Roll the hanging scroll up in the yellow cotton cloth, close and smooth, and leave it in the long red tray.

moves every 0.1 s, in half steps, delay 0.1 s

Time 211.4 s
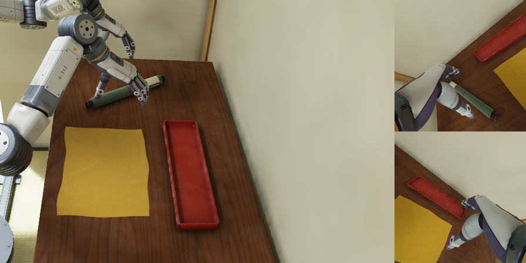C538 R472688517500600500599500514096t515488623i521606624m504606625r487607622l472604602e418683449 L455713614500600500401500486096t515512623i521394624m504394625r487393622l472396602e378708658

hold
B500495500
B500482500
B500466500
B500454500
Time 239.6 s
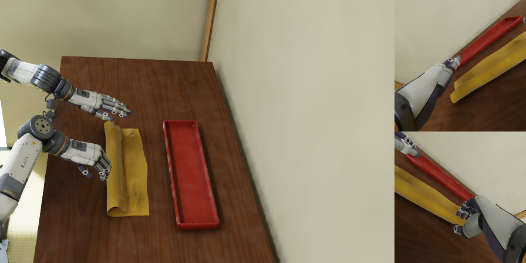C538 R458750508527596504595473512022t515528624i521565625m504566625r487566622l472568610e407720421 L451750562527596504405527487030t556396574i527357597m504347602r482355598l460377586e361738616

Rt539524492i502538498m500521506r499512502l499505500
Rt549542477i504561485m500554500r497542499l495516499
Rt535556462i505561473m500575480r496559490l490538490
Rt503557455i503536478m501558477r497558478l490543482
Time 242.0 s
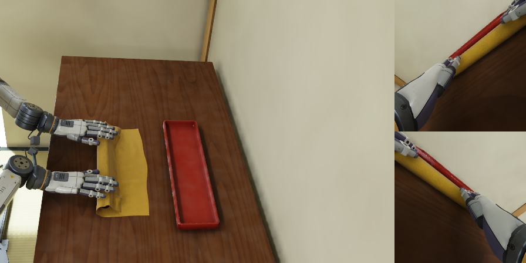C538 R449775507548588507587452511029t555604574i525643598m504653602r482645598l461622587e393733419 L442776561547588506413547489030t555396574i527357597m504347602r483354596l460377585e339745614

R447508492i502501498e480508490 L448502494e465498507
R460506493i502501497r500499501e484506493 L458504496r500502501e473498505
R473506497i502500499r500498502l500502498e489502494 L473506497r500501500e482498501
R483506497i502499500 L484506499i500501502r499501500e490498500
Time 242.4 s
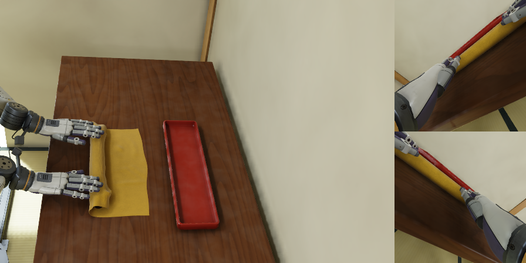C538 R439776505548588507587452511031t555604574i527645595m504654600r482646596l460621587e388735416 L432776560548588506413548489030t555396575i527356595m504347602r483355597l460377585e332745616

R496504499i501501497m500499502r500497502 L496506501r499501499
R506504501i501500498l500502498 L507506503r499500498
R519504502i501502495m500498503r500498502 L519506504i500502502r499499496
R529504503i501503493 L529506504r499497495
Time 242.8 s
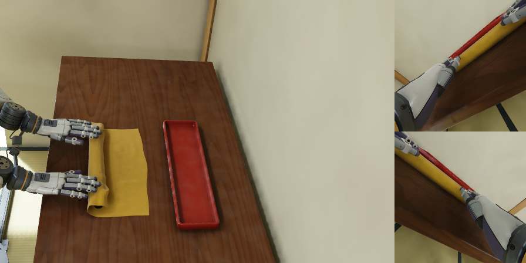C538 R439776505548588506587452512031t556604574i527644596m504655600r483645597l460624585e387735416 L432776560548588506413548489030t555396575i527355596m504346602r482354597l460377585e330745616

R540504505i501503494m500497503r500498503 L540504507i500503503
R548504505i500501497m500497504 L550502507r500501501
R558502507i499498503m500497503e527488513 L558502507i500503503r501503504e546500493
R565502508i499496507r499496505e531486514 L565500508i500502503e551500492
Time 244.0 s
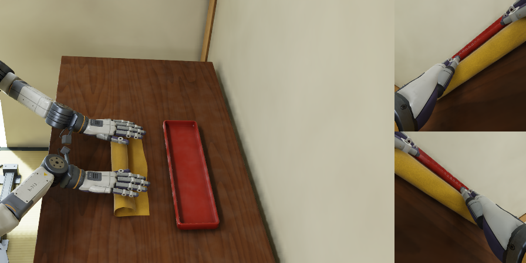C538 R475775510546588506588453512029t556604573i527643597m504653602r482645598l460624585e402730426 L468775564546588506412547489029t555395574i527357597m504346602r482355597l460377585e356744610

R567502509e524490530 L567502509t502501501e547490481
R567502507e525490532 L567504509t499500501e547488479
R567502509e525488534 L567504509t500500501e549486478
R565504508e523490536 L565504508t498500500e546484477
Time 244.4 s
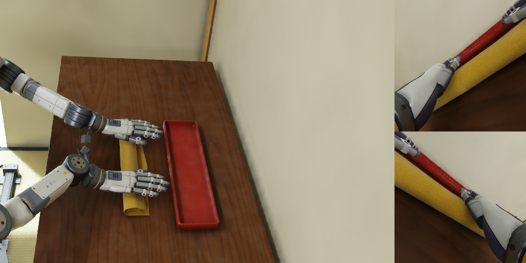C538 R491775512546589506588453512030t555604575i527643597m504653602r482645598l460624585e408726434 L484775567546588506412547489030t556396575i527357597m504346602r482355597l460377585e369741605

R554504508t501500500e518492531 L554504506t500500499e537488479
R540502505e513494524 L538502505e528490484
R520492500e508494509 L519492502t502500500e515494495
R500482500e503494493 L500482498e501496506
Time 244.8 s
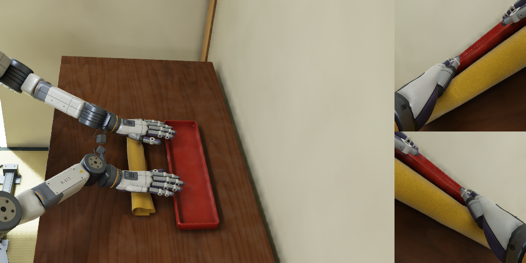C538 R500774513546589506588454512030t556604575i527643597m504653602r482645598l460624585e412725439 L492774568546589506412546489030t556396574i527357597m504346602r482355597l460377585e376738603

R460478495t501500500e490500469 L460478493e473508519
R423482491e477508454 L423482491e447516531
R414488488t501500499e471512455 L415488490t499500500e443518529
R429492491t499501499e475510464 L429492491e452512524
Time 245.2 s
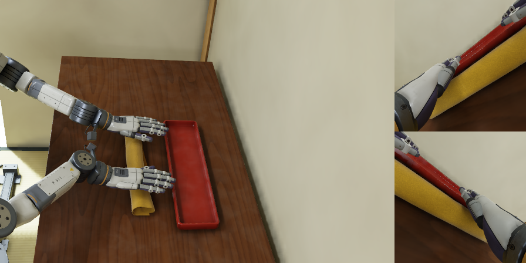C538 R487770512547588506587453512030t557603575i527643597m504653602r482645598l460624585e408726431 L480771566547588506412547489030t556396575i527357597m504346602r482355597l460377585e367740608

R460498495t500500499e486506480 L462498495
Rt499500500 L489500498
Rt499500500
L500500500
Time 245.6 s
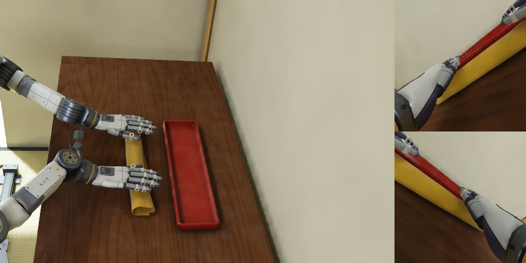C538 R482770511546588506588453512030t556604574i527643597m504653602r482645598l460624585e406726429 L475770566546588506412547489030t555396575i527357597m504346602r482355597l460377585e364741610

hold
R500502500 L500502500
R504512501 L506512501
R508524500 L510524500
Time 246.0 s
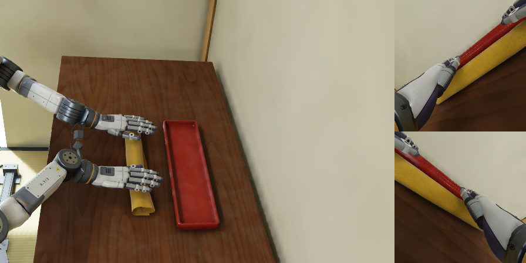C538 R482771511546588506588453512030t556604574i527643597m504653602r482645598l460624585e406726429 L475771566546588506412547489030t555396575i527357597m504346602r482355597l460377585e364741610

R510528500 L511528502500498500500
R511522502 L511522502
R517510503 L516512501
R527504503 L525504503
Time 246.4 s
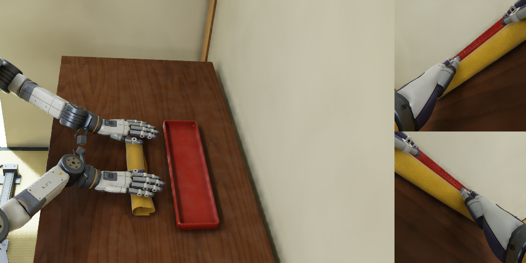C538 R485775511546588506588453512029t555604574i527643597m504653602r482645598l460624585e406728431 L478775566547588506413547488030t555396574i527357597m504346602r482355597l460377585e364742607

R544502506 L542504506
R556502507e524486528 L554504508
R560502507t500499501e525484532 L561502509
R558504507t501499502e521486533 L559504509t501500501
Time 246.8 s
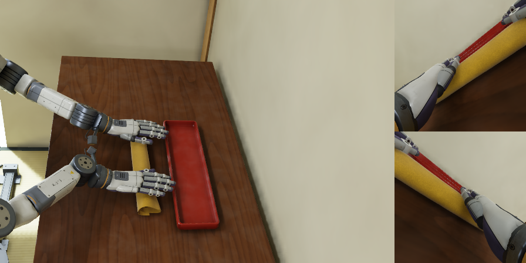C538 R496775513546588506588453512029t555604573i527643597m504653602r482645598l460624585e410726436 L488775567546588506412547488029t555396574i527357597m504346602r482355597l460377585e372740603

R548502505e516490530 L548502505
R533502504e512494520 L533500504t501500500
R518490500t499500501e507492507 L517490505t501500500
R506474501e507488495 L507474503
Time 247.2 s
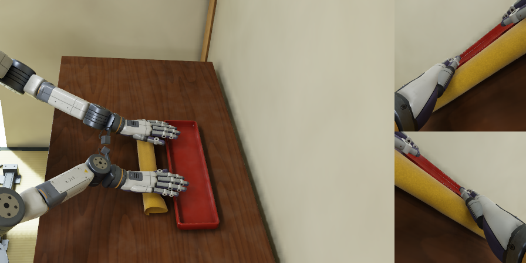C538 R503775514546589506588454512030t557603575i527643597m504653602r482645598l460624585e412724441 L495775568546589506412547488030t556396574i527357597m504346602r482355597l460377585e377738601

R498444498501500504500t500500499e513476481 L498446500501500504500
R491424498500500510500t499501499e520464476 L491424498498500511500t499500500
R491424498498500519500e525454481 L491424498498500519500
R492440500495500527500 L490440500497500527500
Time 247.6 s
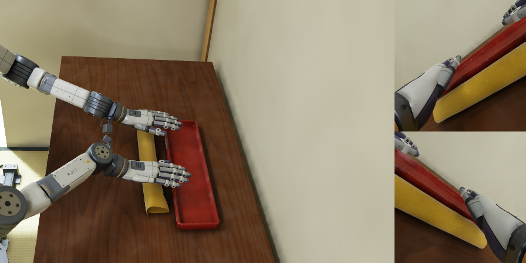C538 R502761513540592506591460512029t556604574i527643597m504653602r482645598l460624585e416717437 L494761568540592506409540488030t556396574i527357597m504346602r482355597l460377585e381732605

R492448500496500531500 L492450500496500531500
R490452500496500531500t501500500 L491452498496500531500e538456509
R490452500496500531500 L489450496496500531500
R490454500497500529500 L489454498495500527500
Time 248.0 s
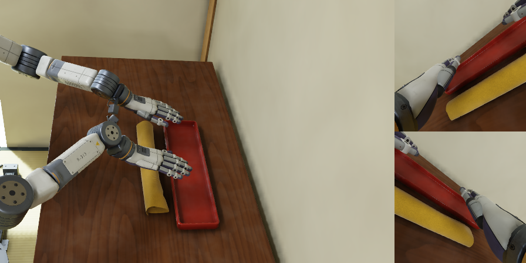C538 R499751513518598502597482513030t557604574i527643597m504653602r482645598l460624585e422708438 L491751568518598503403519487030t556396574i527357597m504346602r482355597l460377585e389723607

R494470499498500519500 L494470499498500519500
Rt498501500
hold
R500500500
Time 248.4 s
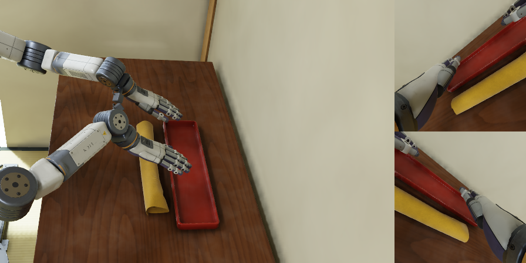C538 R498747513510599501599490513029t556604574i527643597m504653602r482645598l460624585e423705439 L490747568510599502401510487030t556396574i527357597m504346602r482355597l460377585e392720606

Rt501500500
Lt510507504i499505505m500502502r500501501
Lt522532521i497515515m500513511r501506506l501501502
Rt499500500 Lt514562538i496524520m500530519r503517514l503505506
Lt480586546i496531521m500534518r504526518l507511511
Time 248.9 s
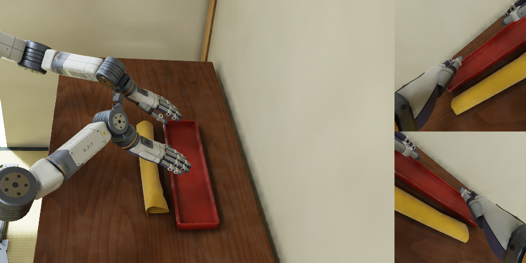C538 R497747513510599501599490513030t557603574i527643597m504653602r482645598l460624585e423705439 L490747568510599502401510487034t567405579i526362603m504350606r483357599l460377585e392720606

Lt442587530m500532511r504528516l509512512
Lt449556513i498514507m500520505r502519510l508513510
Rt498501500 Lt466530499r501512505l505509507
Rt501500500 Lt487511498
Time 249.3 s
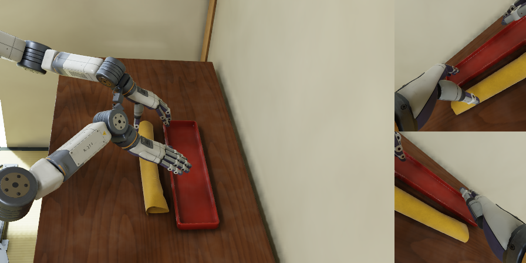C538 R498747513510599501599490513030t556604574i527643597m504653602r482645598l460624585e423705438 L490747567510599502401510487096t524505625i521393624m504392625r487389620l470392600e392720606

Rt501500500 Lt493505498
Rt511492504i499495505m500498502r501500500
Rt522467521i497489512m500489510r502495505l500499500
Rt513438538i496474521m500475518r503484514l503494507
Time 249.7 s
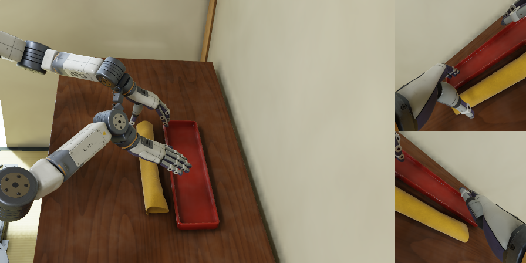C538 R498747513510599501599490513031t561600577i526641600m504652603r482645598l460624585e423705438 L490747567510599502401510487096t515512623i521394624m505394626r487393621l472396602e392720606

Rt480414546i496473520m500462519r504474519l507489511
Rt441413531m500467513r504471517l509489511
Rt449443513i498485507m500478506r502484509l508488509
Rt466470499r501487505l504494505
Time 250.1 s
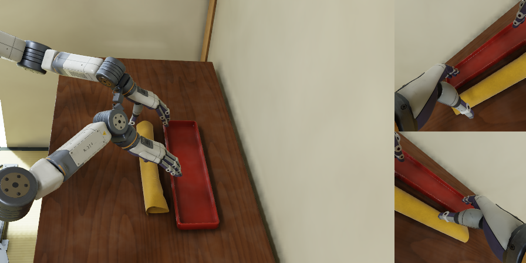C538 R498747513510599501599490513082t551518624i522615620m505616624r486619617l467612597e423705438 L490747568510599502401510487096t515512623i521394624m505394626r487393621l472396602e392720606

Rt487489497l502496503
Rl501498502
Rt497498499
hold
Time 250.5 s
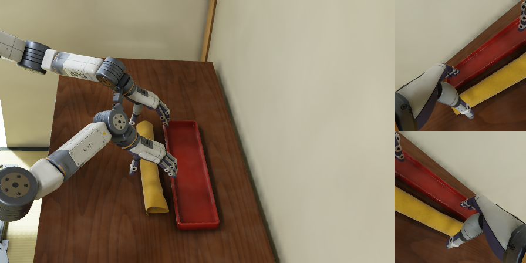C538 R498747513510599501599490513096t516488623i521602625m505607626r487607622l471605602e423705438 L490747568510599502401510487096t515512623i521394624m505394626r487393621l472396602e392720606

hold
hold
hold
hold
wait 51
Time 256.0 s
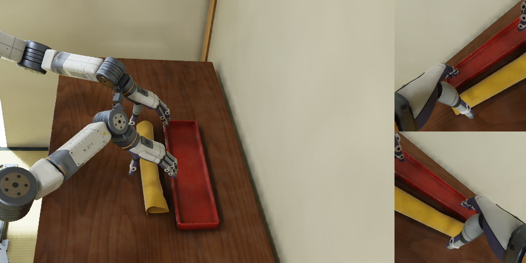C538 R498747513510599501599490513096t515488623i521603625m505607626r487607622l472604602e423705438 L490747568510599502401510487096t515512623i521394624m505394626r487393621l472396602e392720606

hold
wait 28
R503512504499498504500t500514502i500492501m499491500r500492500l500494503 L500512502499500504500t500488502i500512502m499508500r500509500l500506503
R507524505500496508500t500518502i500488501m499488500r500488500l501491505 L501524504498498509500t500485502i500516502m499512500r500513500l501509505
R510534508498496513500l501493504 L501534506496496513500i500514500m500511499r500512500
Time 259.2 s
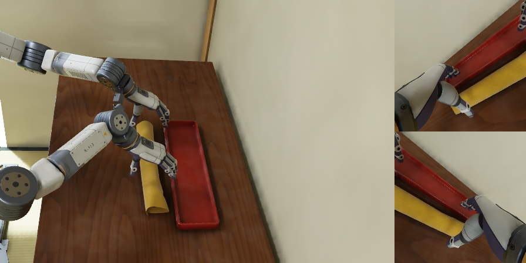C538 R498749513508600501599492514091t515494624i521598627m504602626r488602622l472601604e423705439 L490749568508600501401508486093t515507624i521401626m504398626r487398621l472399604e392720606

R507540507498496513500t499511500m500489500r500489500l500495503e505500524 L502540508498496513500t500493500i500509499m500511499r500512500l500506503
R505548505498498511500t499511500i500494499m500489500r500489500l500491503 L501546506500498508500t500493500i500510500m500512500r500513500l500508503
R503550504t500512499i500491499m500489499r500489500l500489503 L500550502499500504500t500499498i500512500m500512500r500512500l500509502
R500548502t500511500i500491500m500488500r500489500l500489501 L500548500t500499498i500512500m500512500r500512500l500510501
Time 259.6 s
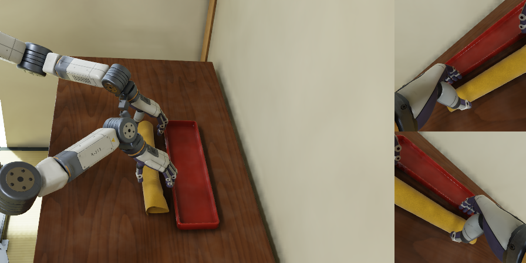C538 R499759515500600500599500516058t515513625i521586626m504586626r488586622l472589609e423707445 L490759569501600500401501484062t515494625i521418626m504415625r487416621l472411609e392722603

R500540500t500510500i500489500m500488500r500488500l500487500 L500542500t500492499i500512500m500512500r500512500l500513500
R500530500t500508500i500488500m500488500r500488500l500489500 L500532500t500489500i500505500m500512500r500511500l500512500
R500524498t500502500i500488500m500494500r500494500l500495500 L500524500t500488500i500505500m500505500r500505500l500511500
R500514500t500502500i500494500m500494500r500494500l500495500 Lt500489500i500503500m500505500r500504500l500505500
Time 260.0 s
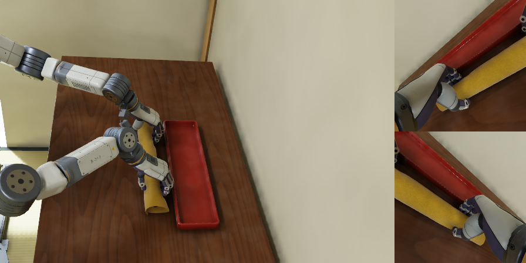C538 R499766515500600500599500516038t515520625i521573626m504573626r488574622l472575609e422710446 L490766569500600500401500484041t515485624i521428626m504429625r487429621l472426609e391724602

R500506500i500498499m500498499r500493499l500494500 L500504500t500499500i500502500m500501500r500506500l500506500
R500496500t501509498i500496499m500497499r500493499l500493500 L500496500t500495499i500506499m500504500r500508500l500507500
R500492500t501515497i500493499m500496499r500494499 L500492500t501488498i500509498m500505499r500508500l500507500
R502488500t501517496i500493499l501496500 L500490500t501485497i500509498m500506499
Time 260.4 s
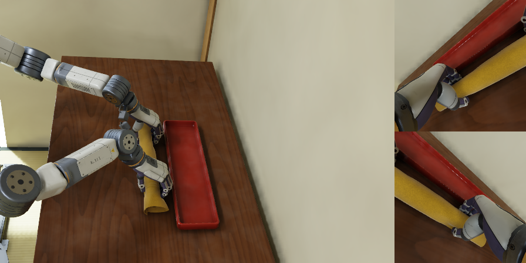C538 R499767515500600500599500516035t515520625i521569625m504570625r487570622l472571609e422710446 L490767569500600500401500484036t515483624i521432625m504431625r487432622l472432609e391724602

R502488500r500497499l501498500 L500488500t501484497r501504499l501503500
R500492500t501518496m500496499 L500492500500498500500i500508498m500504499r501505498l501503500
R500496500500500500500i500494499
R500498500l500499500 Lr500504499
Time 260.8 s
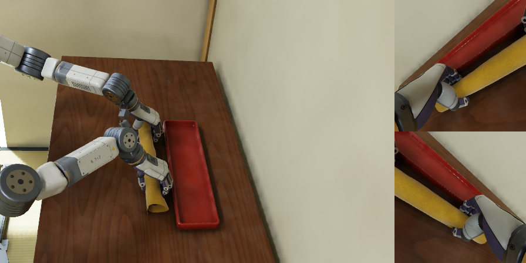C538 R499765515500600500599500517033t515521624i521568625m504569625r487570622l472571609e422710446 L490765569500600500401500484034t515483624i521434625m504434625r488434622l472434610e391724602

Lt501483497l500503500
hold
hold
R502484500 L502484500
R504468499502500498500 L506466499l501503499
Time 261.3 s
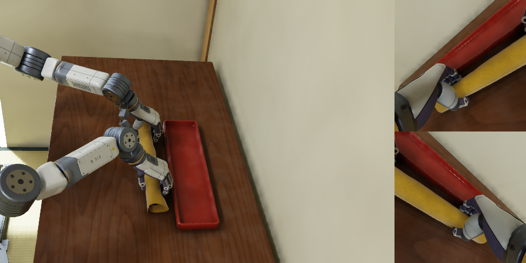C538 R499765515500600500599500517033t515521624i521568625m504570625r487570622l472571610e423709445 L490765569500600500401500484034t515483624i521434625m504434625r487434622l472434610e392724602

R512448500 L512448500502500498500
R518440499502502498500e514468499 L518438499501500496500
R538438499501502494500 L540438498500498492500
R559450499502502487500 L561448498502500487500l501502500
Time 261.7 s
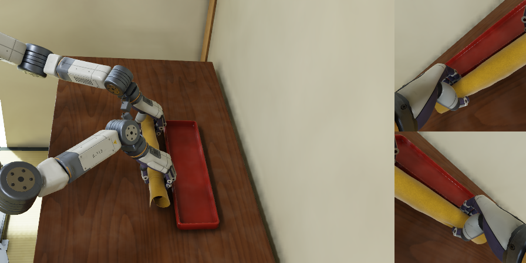C538 R502756514502600501599498517033t515521624i521568625m504570625r487570622l472571610e424705445 L493756569502600500401502485033t515483624i521434625m504434625r487434622l472434609e394720602

R579470497503504483500 L581472497503500483500e538464466
R587492495502504481500 L591494495504500481500
R585514496502504481500r501497499 L591514497502502481500
R575530498503504485500 L579528497503502485500
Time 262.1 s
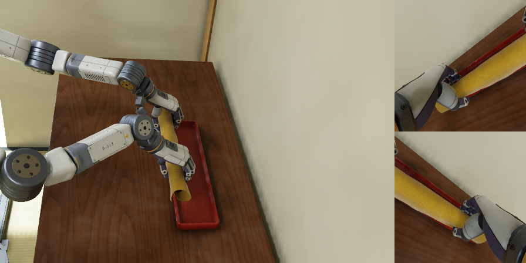C538 R519749514514599502598486515033t515521624i521568625m504570625r487570622l472572610e427701455 L511749568514599502402514486034t515483624i521434625m504434625r487434622l472434610e404711592

R553536498502502489500 L555536498502500489500
R530534498r500498499 L532536498500498492500
R512522500 L514524499
R504508501500502498500
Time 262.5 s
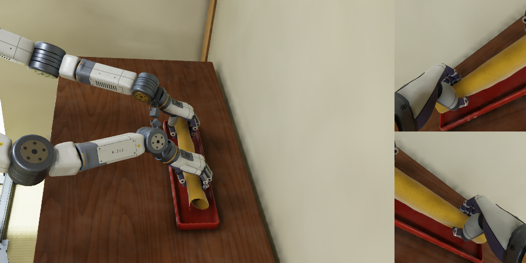C538 R529756513519598503597480514033t515521624i521568625m504570625r488570622l472572610e427701464 L522756568520598503403520486034t515483624i521434625m504434625r487434622l472434610e408708583

R500500500r500499500
hold
Rl500499500 L500500500
hold
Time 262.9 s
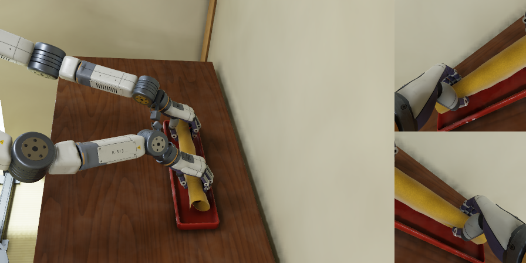C538 R530757513520598503597479513033t514521624i521568625m504570625r487571622l472572610e427702465 L522757568521598503403521486034t515483624i521434625m504434625r487434622l472434610e408708582

R500508500 L500508500
R500526500 L500526500
R498536500 L498538500
R496534501 L496536499
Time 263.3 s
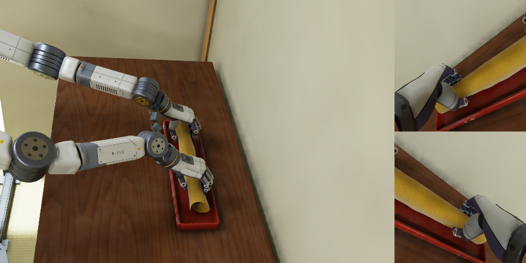C538 R530759513521598503597479513033t514521624i521568625m504570625r487571622l472572610e426702467 L522759568521598503403521486034t515483624i521434625m504434625r487434622l472434610e408708581

R494522499 L496522499
R496510499 L496510499
hold
hold
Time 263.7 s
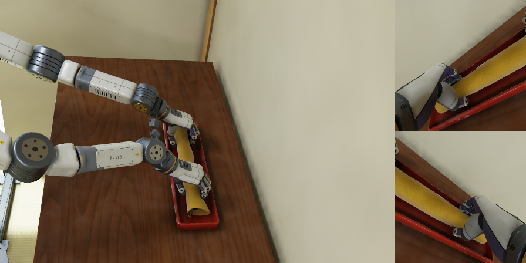C538 R529764513521598503597479513033t514522624i521568626m504570625r487571622l472572610e425704468 L521764568521598503403521486033t515482624i521434625m504434625r487434622l472434610e408709580

hold
hold
R498502500500500500500t502514497i500495498m501496499l501500500 L498502500500500500500t501485498i500506499m500502499r500503499l500501500
R496500501t501505500i500502500m501503500r500504500l500505500 Lt501493499i500497500m500495500r500495500l500494500
R496498501t501493500i500511500m500510500r500510500l500510500 L496500501t500503500i500487500m500487500r500486499l500487500
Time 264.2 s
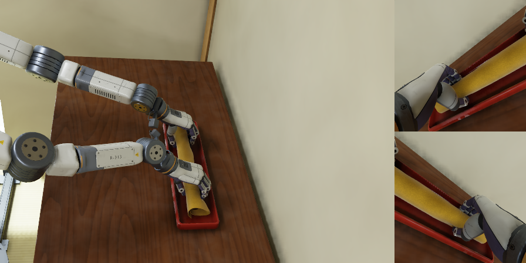C538 R529764513520598503597479514032t515522624i521569625m504570625r487571622l473573610e425705467 L521764568521598503403521487034t515482624i521434625m504433625r487433622l472433610e407710580

R498494500t500488500i500514500m500512500r500512500l500509500 L498496500t500508500i500484500m500484500r501488499l500484500
R500490500t500486500i500513500m500510500l500507500 L500492500t500510500i500485500r500488499l501487499
R502486500t500492500i500506500l500505499 L502486500t500507500i500493500l501493499
R502468500t500497500i500501500 L500468500t500502500i500498500r500496500
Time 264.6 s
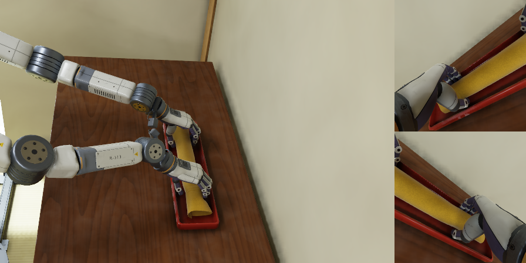C538 R528763513520598503597479513054t515513624i521582626m504582625r487583622l472583610e425705466 L521763568521598503403521486055t515488624i521418625m504418625r488420622l472417610e407710581

R498446500e508480468 L498446500i500501500
R483424497t500501500e511476443 L484424499
R464416495 L467412496
R439424489 L439424491e473518568
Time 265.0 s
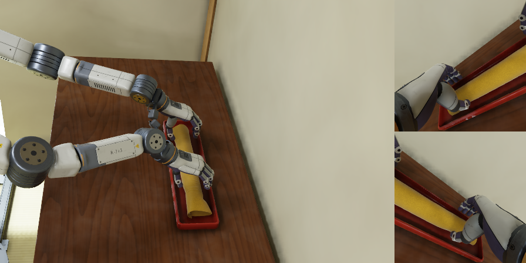C538 R526751513521598503597479513059t515510624i521584626m504584625r487584622l472586609e427700455 L519751567521598503403521486059t515490624i521416625m504416625r488416622l473415609e405711589

R416442488 L414444488
R401458485 L400460487
R400464487e480502420 L400466487
R412472489e482498438 L412474489
